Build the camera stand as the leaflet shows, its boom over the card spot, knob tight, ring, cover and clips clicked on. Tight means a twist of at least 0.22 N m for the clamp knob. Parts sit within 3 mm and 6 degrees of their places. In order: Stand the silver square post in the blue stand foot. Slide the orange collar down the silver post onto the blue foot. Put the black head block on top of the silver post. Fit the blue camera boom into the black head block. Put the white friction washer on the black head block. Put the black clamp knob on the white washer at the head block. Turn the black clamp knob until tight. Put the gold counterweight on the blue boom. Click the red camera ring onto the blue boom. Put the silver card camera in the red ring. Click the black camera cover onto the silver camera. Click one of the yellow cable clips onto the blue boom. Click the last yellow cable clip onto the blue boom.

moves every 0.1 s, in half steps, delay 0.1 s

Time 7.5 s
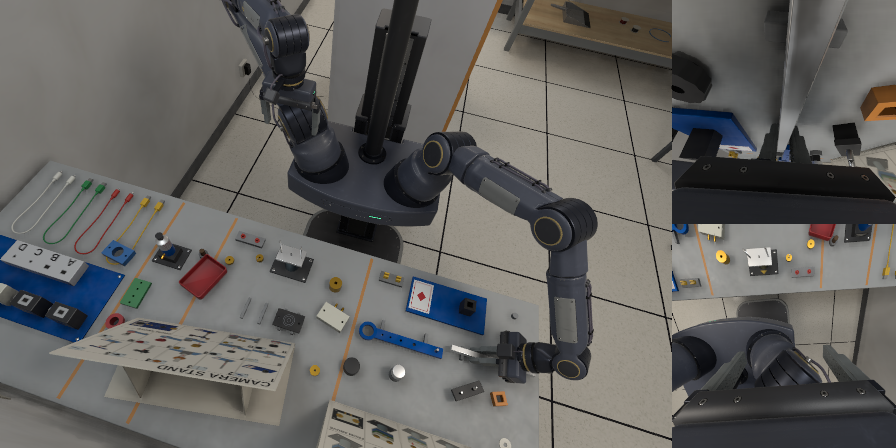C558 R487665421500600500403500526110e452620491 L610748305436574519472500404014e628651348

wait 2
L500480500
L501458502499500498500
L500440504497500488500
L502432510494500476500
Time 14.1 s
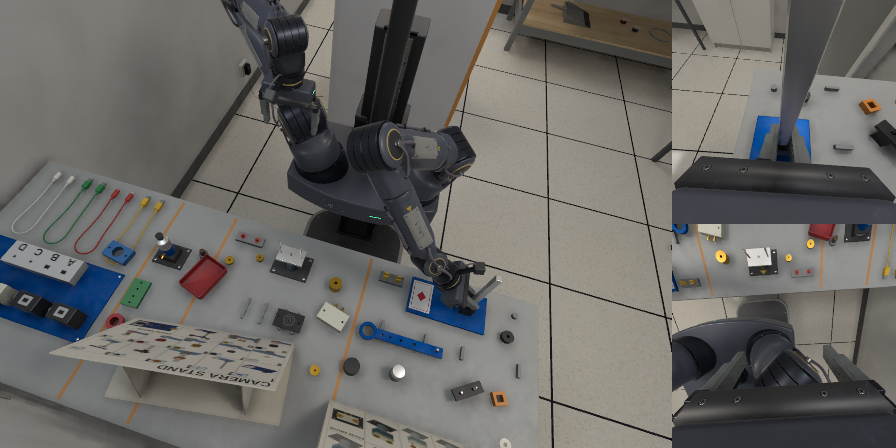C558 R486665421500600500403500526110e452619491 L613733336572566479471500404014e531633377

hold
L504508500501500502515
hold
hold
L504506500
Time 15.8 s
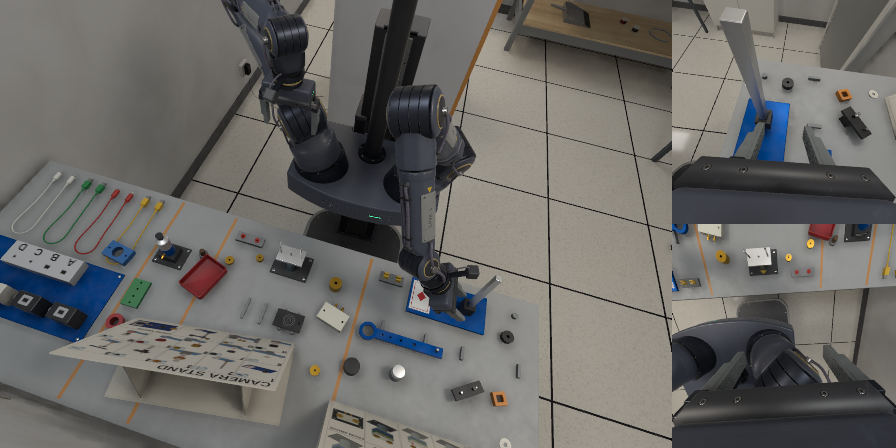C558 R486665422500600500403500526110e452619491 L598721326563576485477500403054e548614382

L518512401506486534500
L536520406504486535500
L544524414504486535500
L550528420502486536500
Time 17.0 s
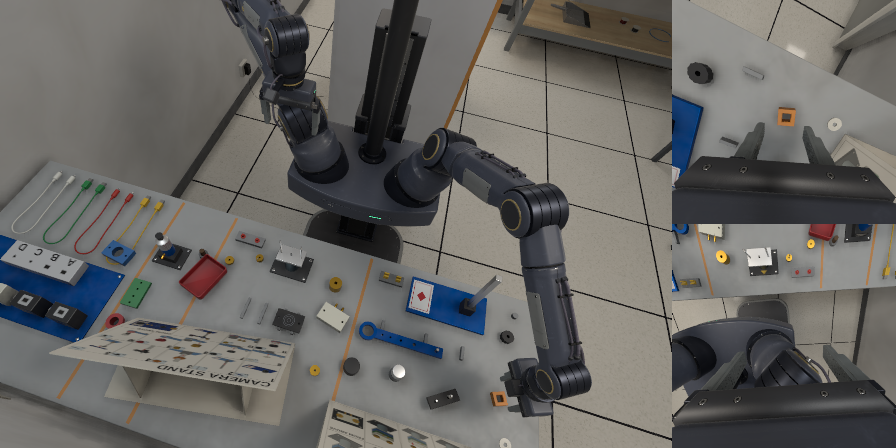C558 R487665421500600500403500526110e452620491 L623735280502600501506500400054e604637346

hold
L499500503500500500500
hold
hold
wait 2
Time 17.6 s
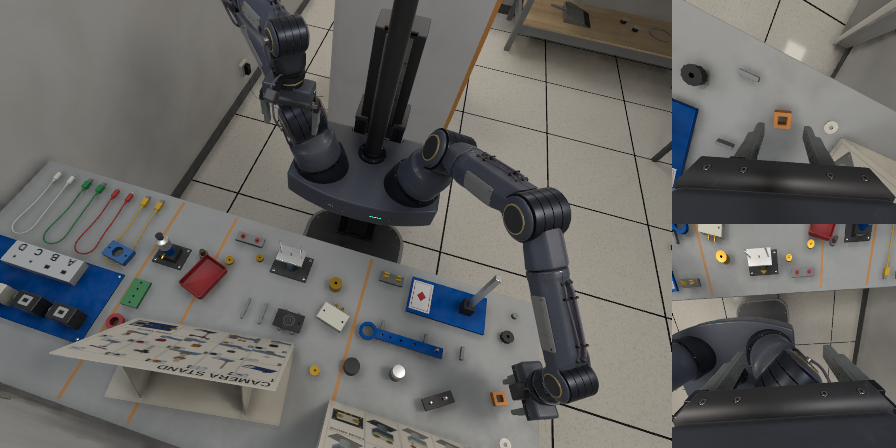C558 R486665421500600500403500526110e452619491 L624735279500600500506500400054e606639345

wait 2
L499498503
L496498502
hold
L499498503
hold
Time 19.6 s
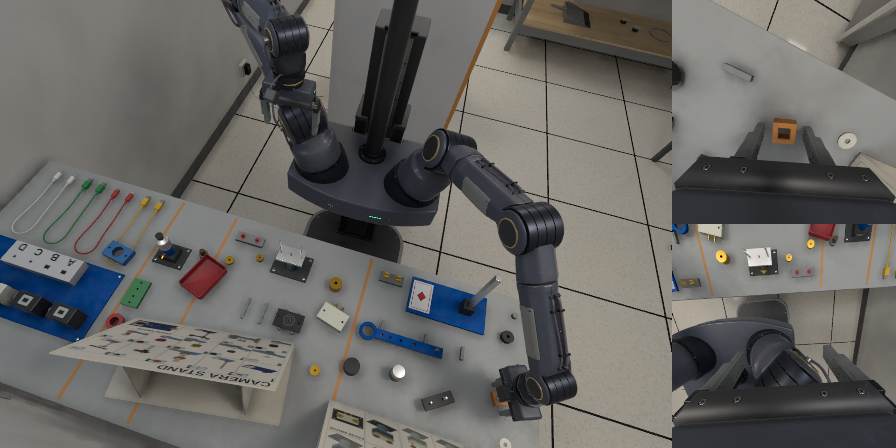C558 R486665421500600500403500526110e452619491 L622749279500600500506500400054e606646342

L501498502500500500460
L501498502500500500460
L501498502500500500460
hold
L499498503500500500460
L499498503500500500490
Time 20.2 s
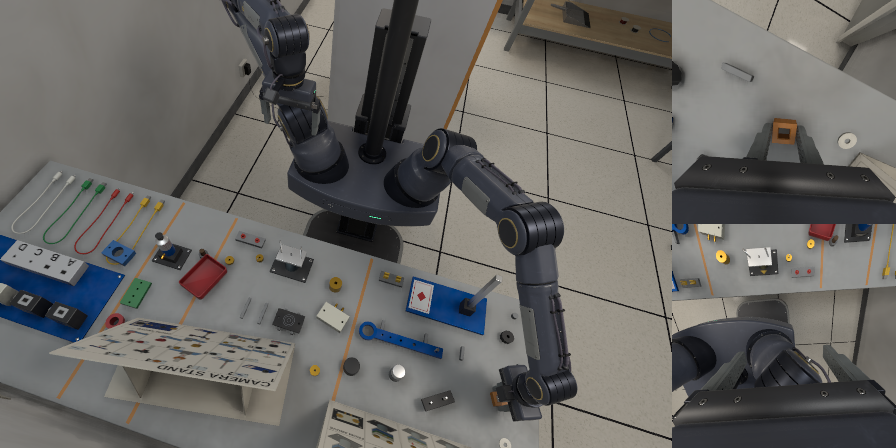C558 R486665421500600500403500526110e452619491 L623749279500600500506500400031e606646342

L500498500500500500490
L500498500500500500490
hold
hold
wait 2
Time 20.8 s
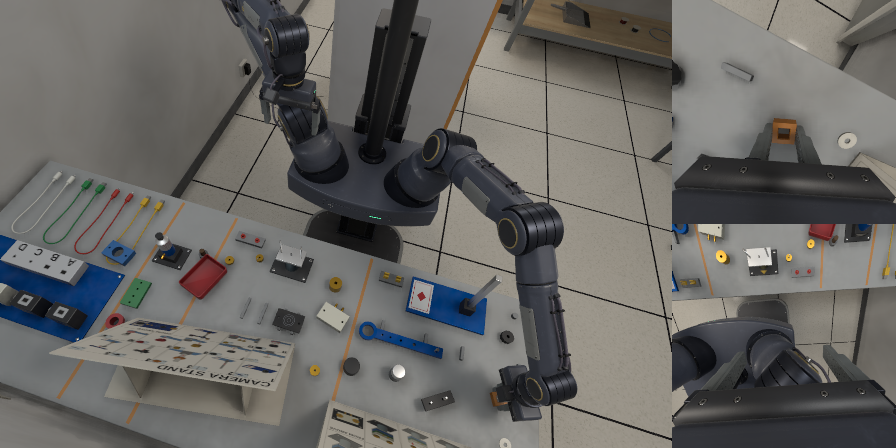C558 R486665421500600500403500526110e452619491 L622749279500600500506500400031e606646342

L501482502500500500508
L500462504
L498438512498502501500
L499422522500504500500
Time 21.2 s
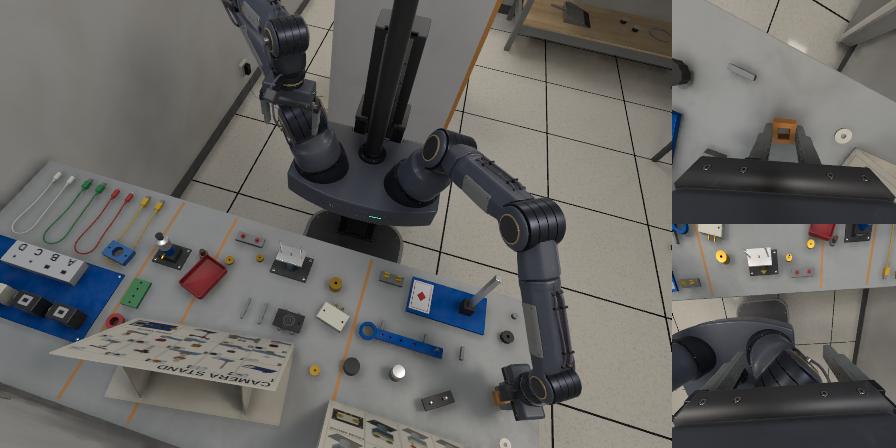C558 R487665421500600500403500526110e452619491 L622742280500600500506500400031e606641344

L497412538500506500500
L494408553500510500500
L494412561500512500500
L496412567503512501500
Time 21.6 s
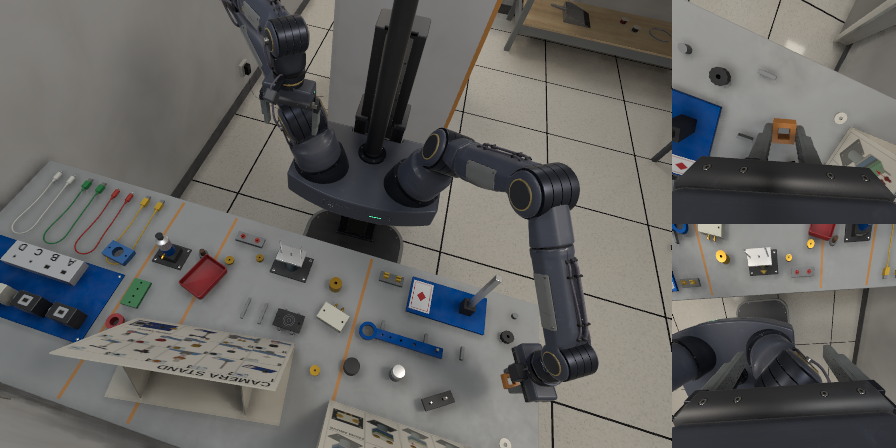C558 R486665421500600500403500526110e452619491 L622724290500600499499499400031e606624355

L497416569503512501500
L496416567502514499500
L494416568500514500500
L493416570500514500500
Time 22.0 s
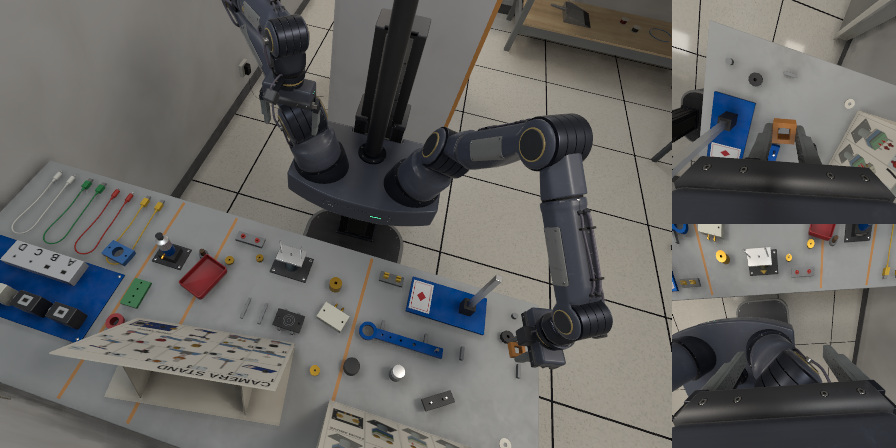C558 R486665421500600500403500526110e452619491 L621709302500600500491500400031e607613366

L492420573502514499500
L490422578502514499500
L486430580503514501500
L483438583503514501500
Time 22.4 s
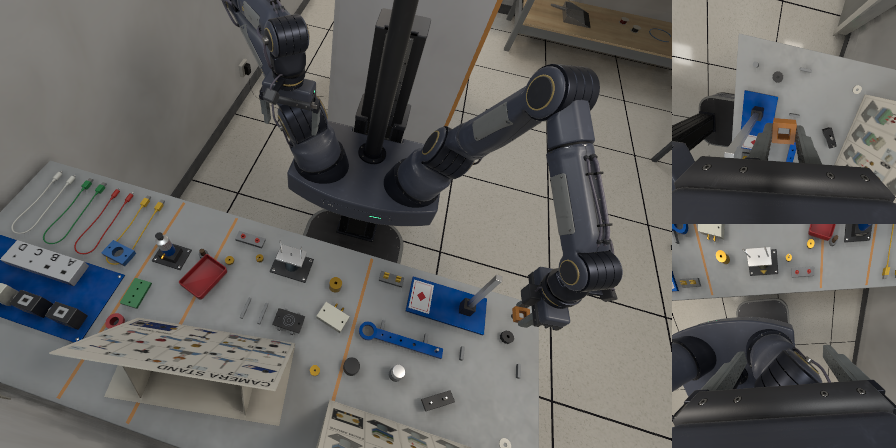C558 R486665421500600500403500526110e452619491 L619693317500600499481500402031e609602385

L481452578500512500500
L482464569500510500500
L486476554502508499500
L489488535
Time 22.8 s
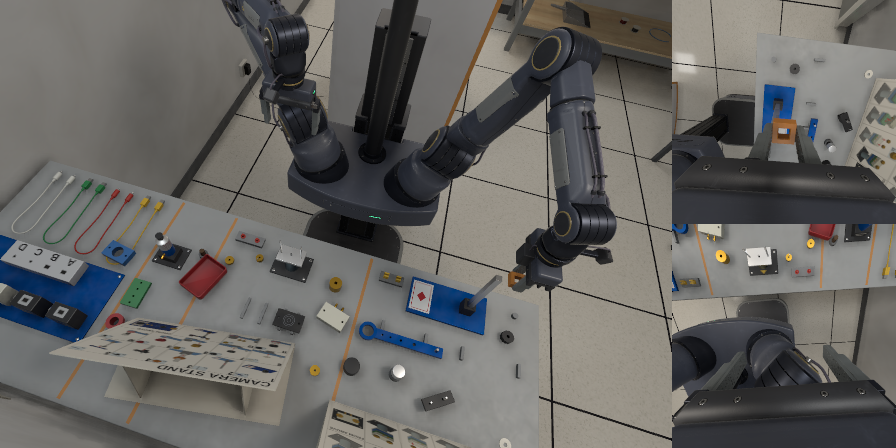C558 R486665422500600500403500526110e452619491 L615683333500600500472500404031e616598407

L493494518
L498498505501502502500
hold
L503500501500500500500
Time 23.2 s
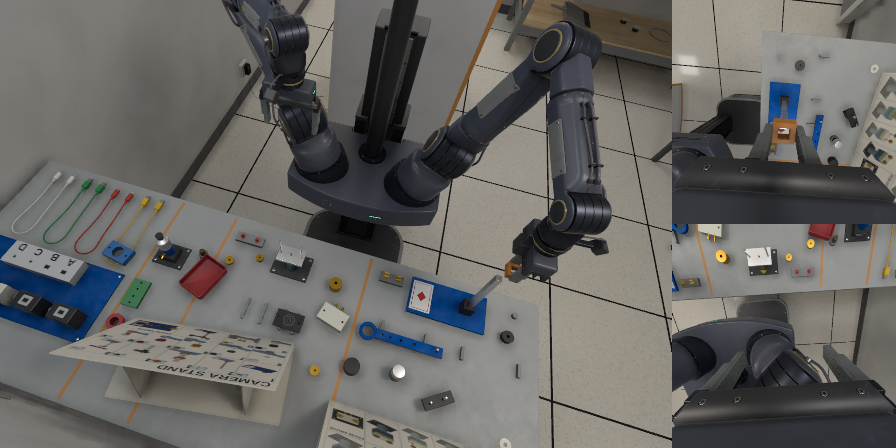C558 R486665422500600500403500526110e452619491 L614682336500600500471500404031e617598409

hold
L498498501
hold
hold
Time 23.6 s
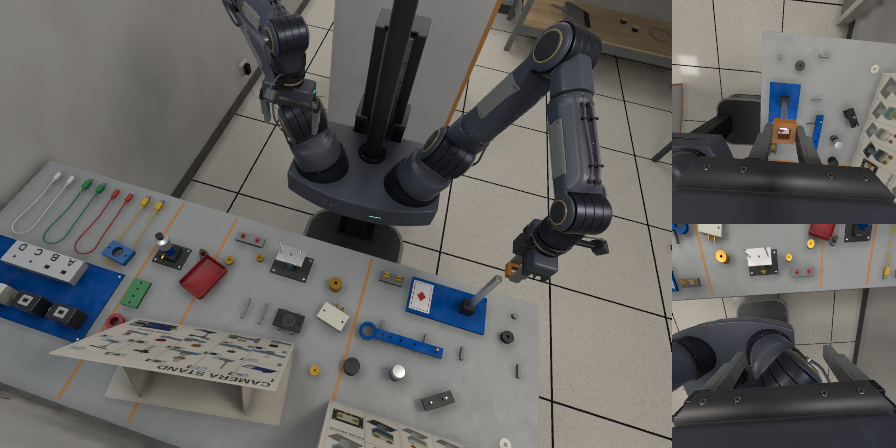C558 R486665422500600500403500526110e452619491 L614682335500600500471500404031e617598409

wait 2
L494512502
L486526504
L485532504
L486528504
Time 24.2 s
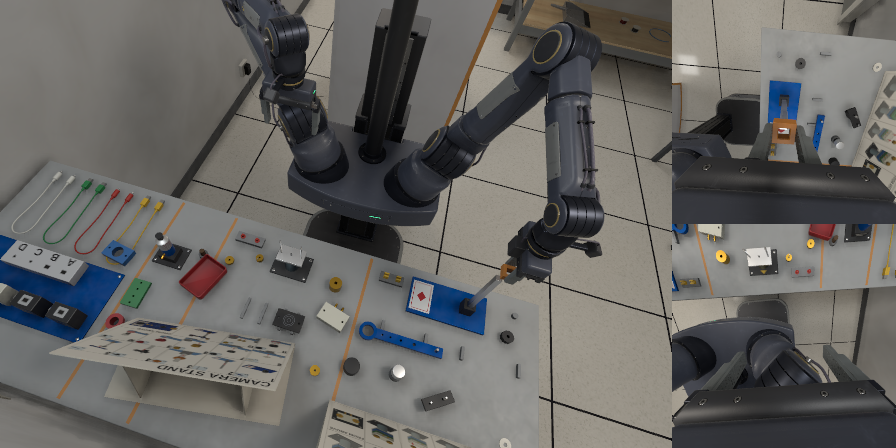C558 R486665422500600500403500526110e452619491 L612686336500600500471501404031e617598408

L491522504
L496516502
L499514503
L501514502
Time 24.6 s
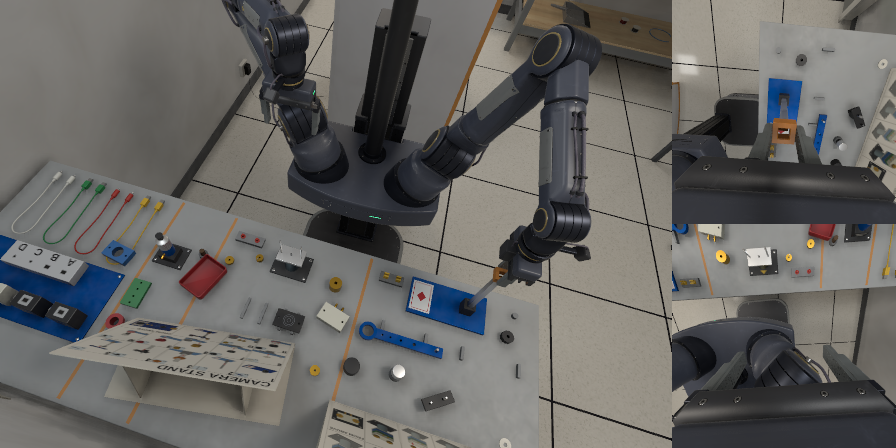C558 R486665422500600500403500526110e452619491 L611690336500600500471500404031e616598407

L501512502
L500510500
hold
hold
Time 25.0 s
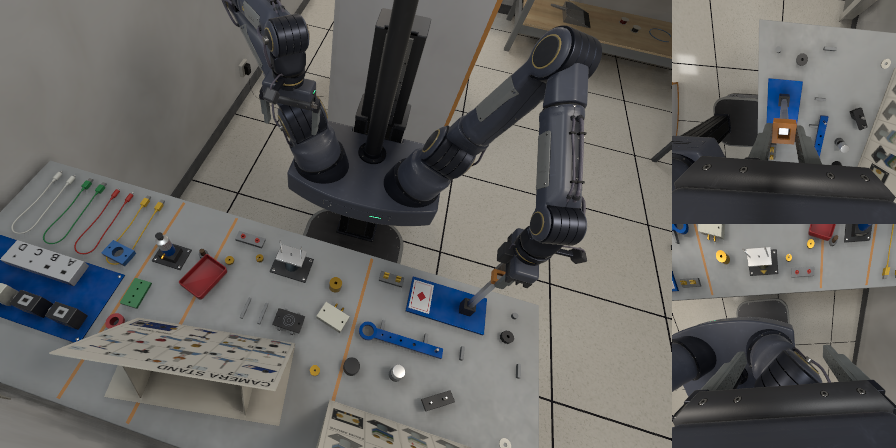C558 R486665422500600500403500526110e452619491 L611693336500600500471500404031e616598406

L501500502
hold
L501502502
L498510501499500498500
L498520501498500494500
L500522500496500485500
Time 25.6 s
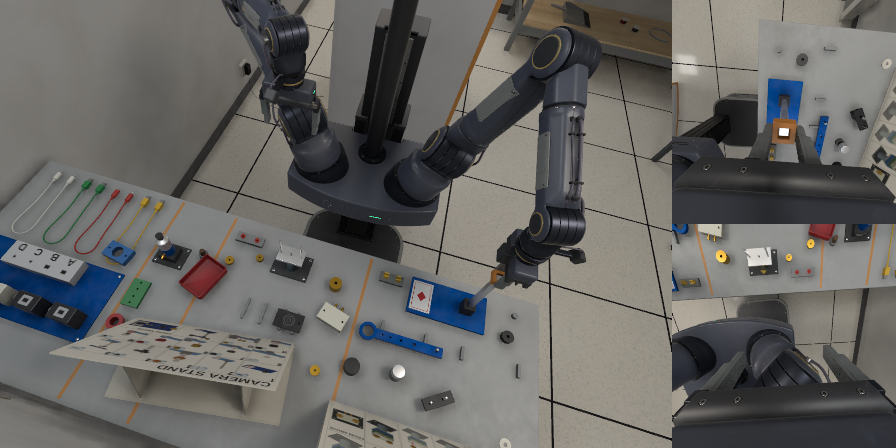C558 R486665422500600500403500526110e452619491 L611695336501600500471500404031e615598404

L502516499491500473500
L503510501490500467500
L503512501490500465500
L503514501490500467508
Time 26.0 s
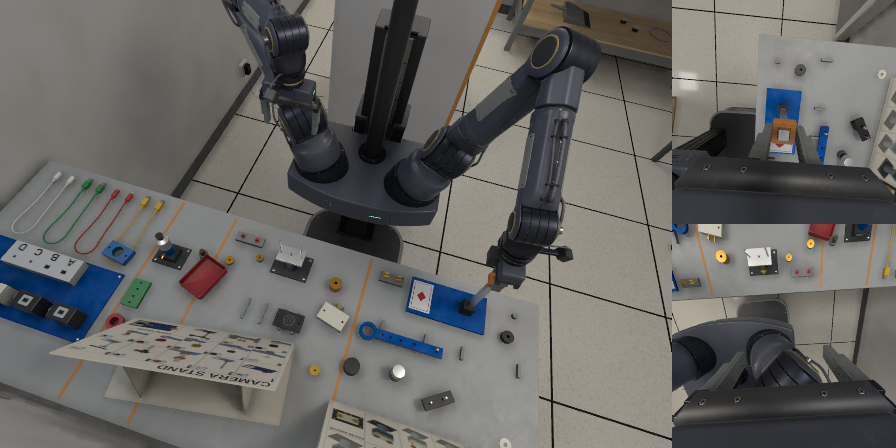C558 R486665422500600500403500526110e452619491 L611697336519598494471500404032e614598404

L502516499490500465500
L504514500490500465500
L503514501490500465500
L503516501490500467500
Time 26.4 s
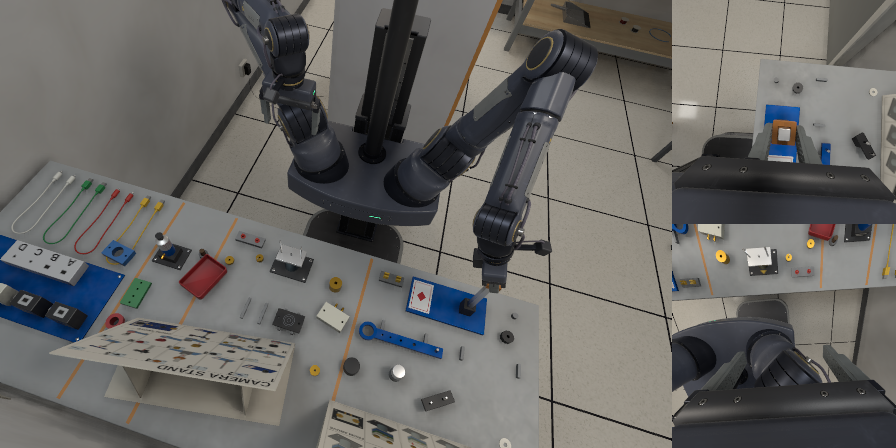C558 R486665422500600500403500526110e452619491 L611700336542590487471500404032e610598399

L503518501490500467500
L503520501490500467500
L503522501490500467500
L502530499493500475500
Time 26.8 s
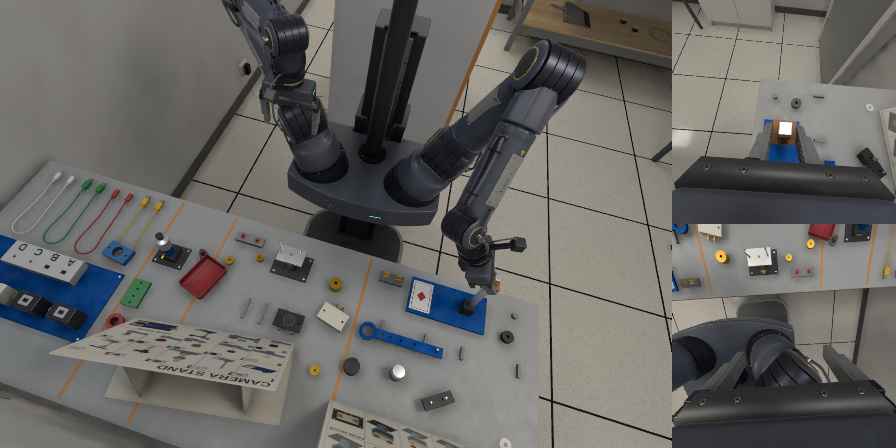C558 R486665422500600500403500526110e452619491 L611703336562576481471500404032e599599389

L503540501494500481500e451522441
L503552501
L501564502
L501570502
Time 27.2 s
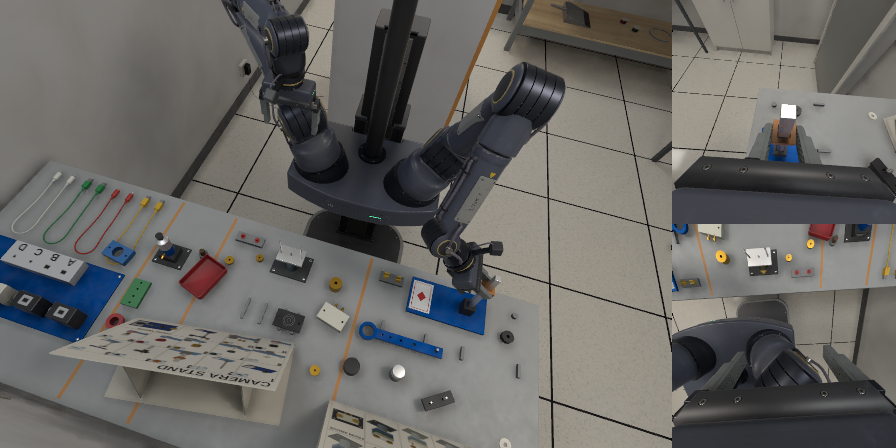C558 R486665422500600500403500526110e452619491 L612711336570568478471500404032e592603380

R501500502 L500568500500500500500
L500564500
L500560500
L501550502
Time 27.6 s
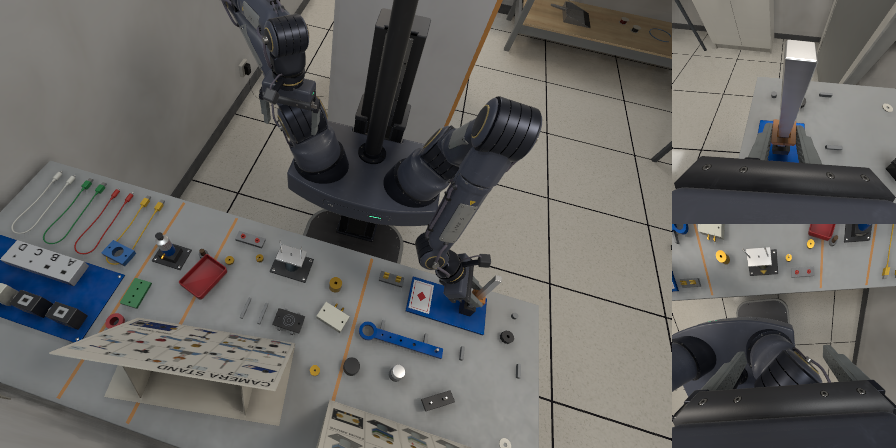C558 R486665422500600500403500526110e452620491 L612727336570568479471500404032e581613365

L500536500
L500526500
L500518500
L500510500
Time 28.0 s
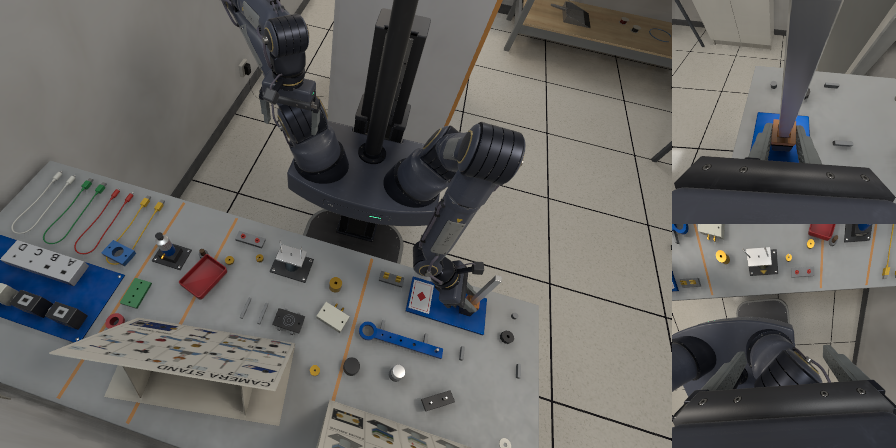C558 R486665422500600500403500526110e452620491 L612734336570568479471500404032e578617361

hold
hold
L500500500500500500514
hold
hold
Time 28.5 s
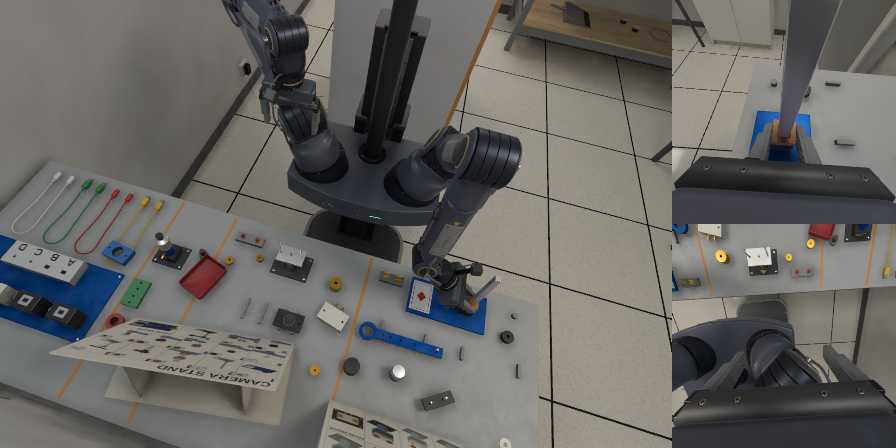C558 R486665422500600500403500526110e452619491 L612735336571568479471500404032e577618360

hold
hold
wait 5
L503500501
hold
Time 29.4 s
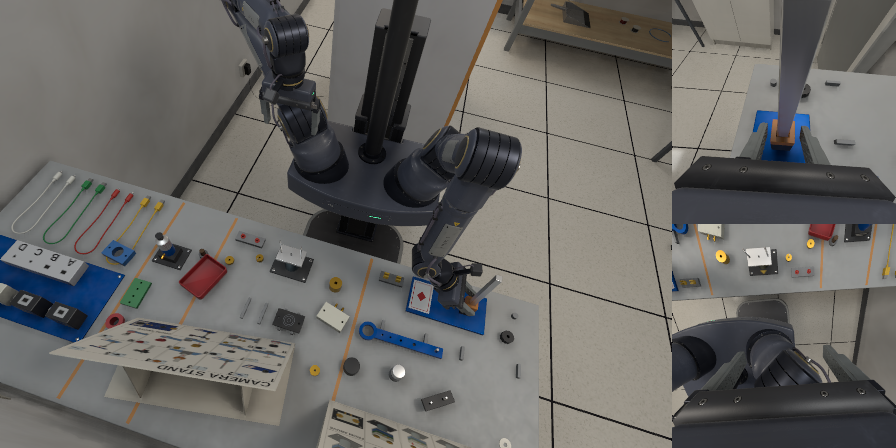C558 R486665422500600500403500526110e452619491 L612735336570568479471500404046e577618360

hold
hold
L489488505
L476476510500500500504
L465466510
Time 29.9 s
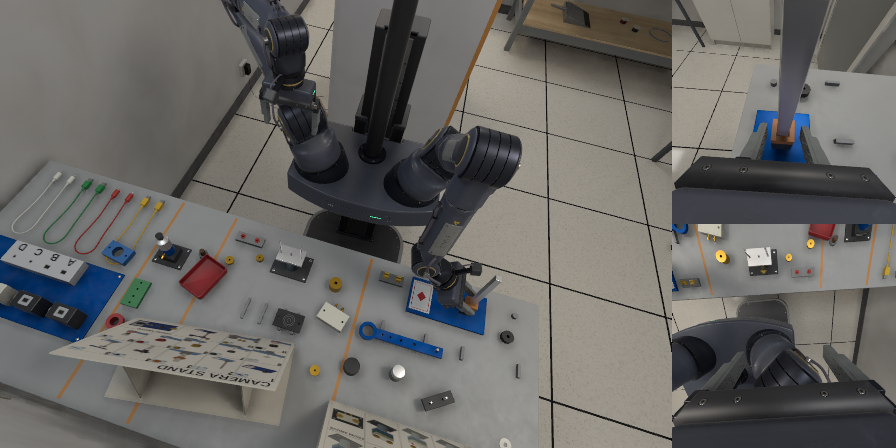C558 R486665421500600500403500526110e452619491 L610733336570568479471500404046e577617361

L459460507501498502500
L451454486502492510500
L442452462504486520500
L452464440506480528500
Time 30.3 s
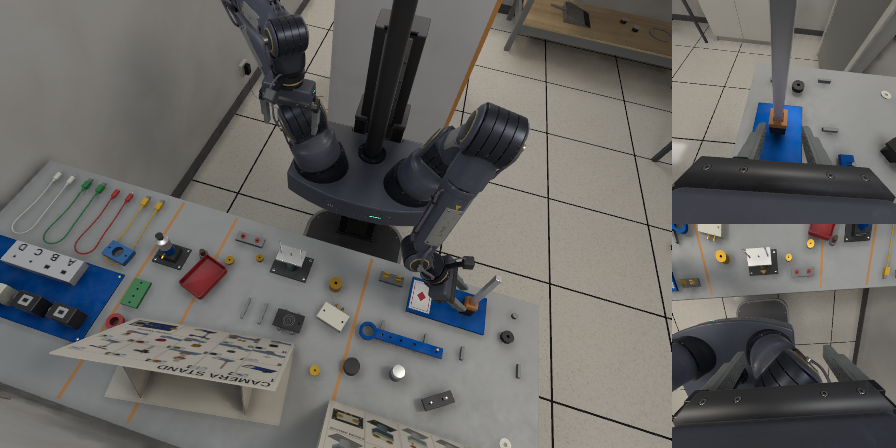C558 R486665422500600500403500526110e452619491 L601725335568571482474500403050e579612367

L467478427507478532500
L486492421505478533500
L498502418503478532500
L509510420501478532500
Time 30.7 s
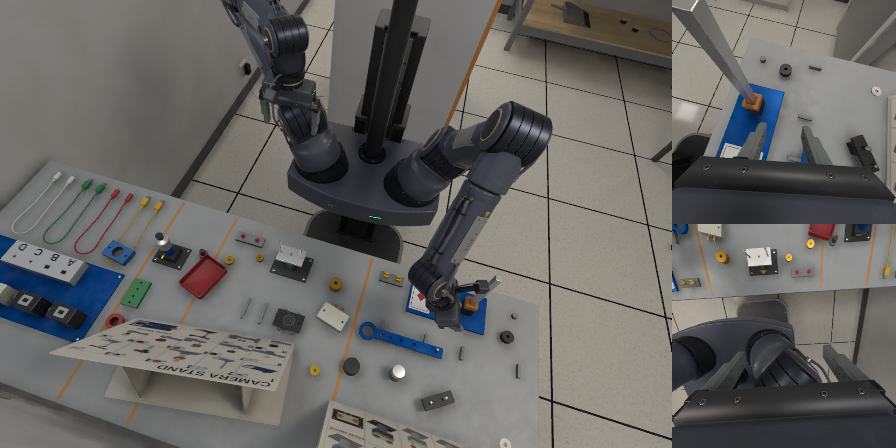C558 R486665422500600500403500526110e452620491 L595721320552585495490500401050e588611367

L516516421500478535500
L522522423500476535500
L523524427497478534500
L526526428494478533500
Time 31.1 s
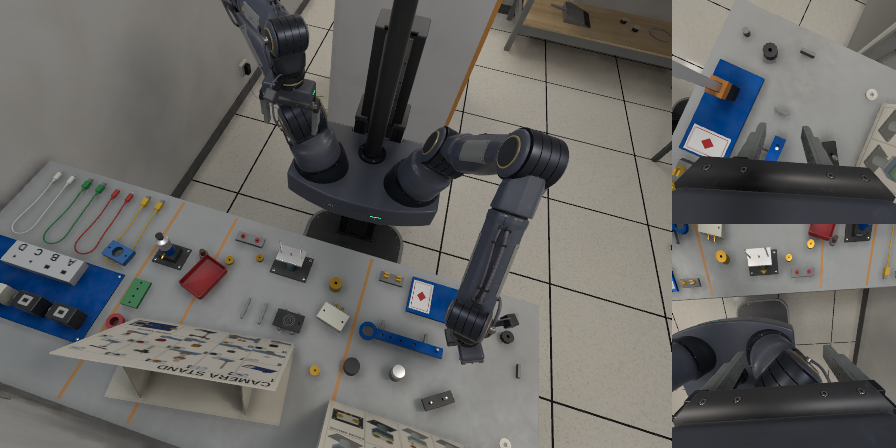C558 R486665421500600500403500526110e452620491 L598726301527596503509500400050e599620358

L527526432494478531500
L526524439495480528500e551550472
L522522445494482527500
L516516461493486520500
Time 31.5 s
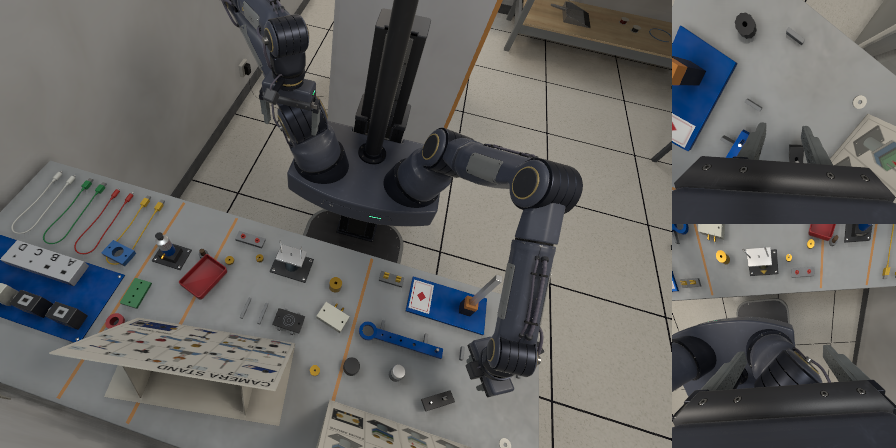C558 R486665421500600500403500526110e452620491 L603731289509600502522500402050e607628353

L511510474495490513500
L505502487
hold
hold
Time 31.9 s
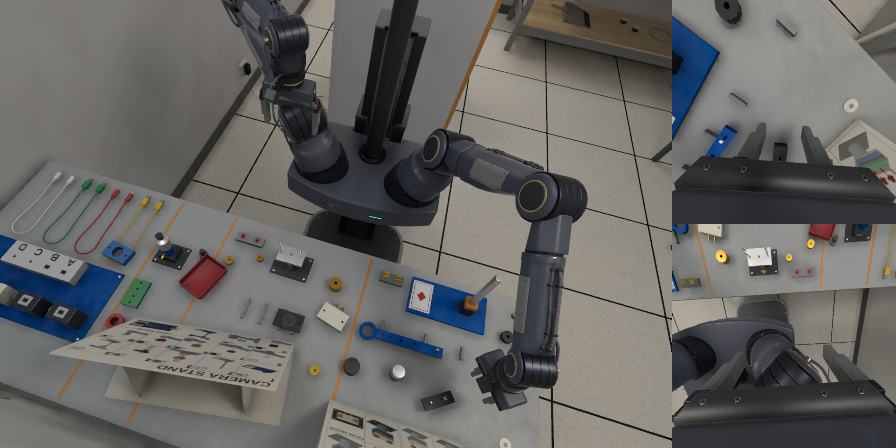C558 R487665421500600500403500526110e452620491 L605733283500600500528500404050e611633350

hold
hold
hold
L499500503
hold
L499498503
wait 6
L488488498
L476476495
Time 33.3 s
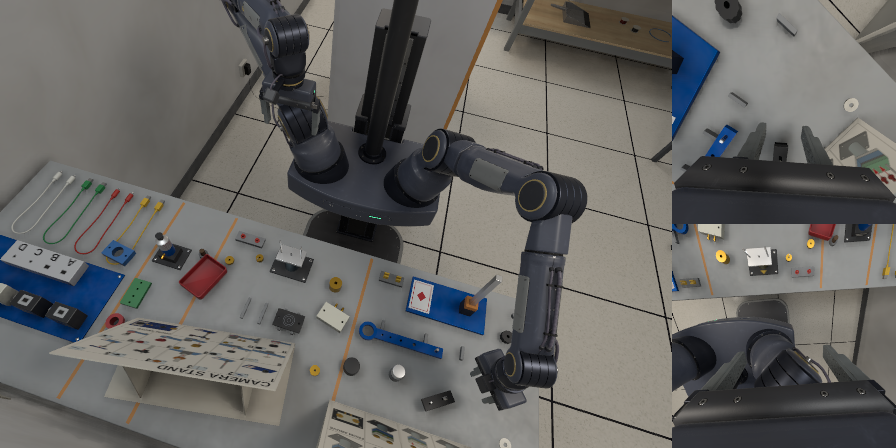C558 R486665421500600500403500526110e452620491 L605733284501600500528500404050e611633350

L461462491
L451452488
L451452486
L459458489
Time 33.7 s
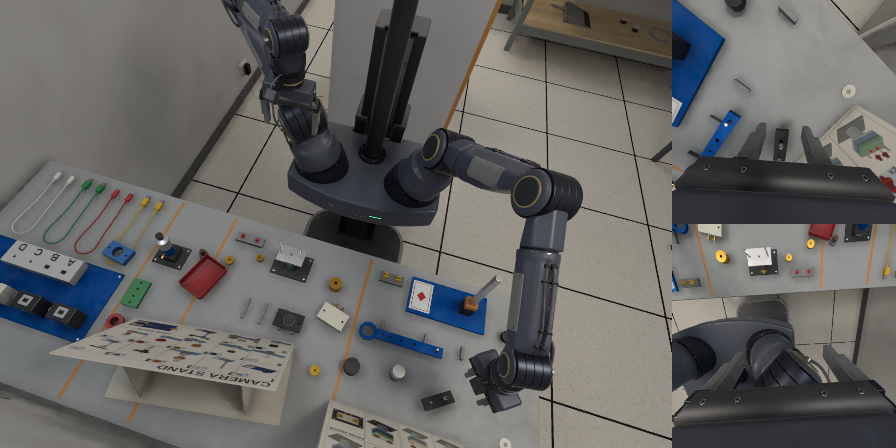C558 R486665421500600500403500526110e452620491 L596725281500600500528500404050e606630351

L469470494501500502500
L479478496
L491490499
hold
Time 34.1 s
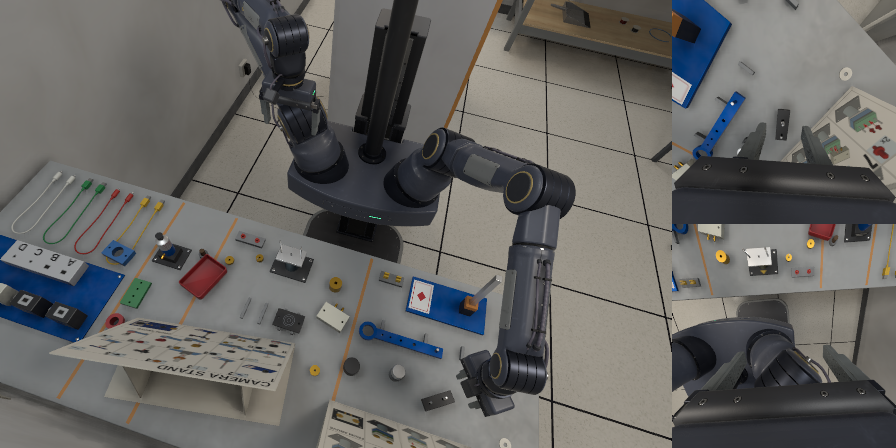C558 R486665421500600500403500526110e452620491 L590719280500600500528500404050e604630350

hold
hold
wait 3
L493516499
L488534497
